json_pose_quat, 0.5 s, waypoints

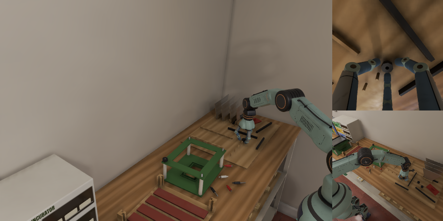R 518 -421 844, 1 0 -100, -97 -25 -1, 38, tips 0 -27 146, 24 14 147, -24 13 147. Base. Camera 64 1044 1739, 53 -73 -44, -80 -60 2
{"arm": {"position": [0.518, -0.421, 0.844], "rotation": [0.002, -0.792, 0.611, -0.003], "gripper": 0.038, "thumb": [0.000, -0.027, 0.146], "index": [0.024, 0.014, 0.147], "middle": [-0.024, 0.013, 0.147]}, "base": [0.000, 0.000, 0.000]}

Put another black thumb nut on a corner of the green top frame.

{"arm": {"position": [0.519, -0.421, 0.843], "gripper": 0.020, "thumb": [0.000, -0.018, 0.147], "index": [0.017, 0.009, 0.147], "middle": [-0.014, 0.008, 0.147]}}
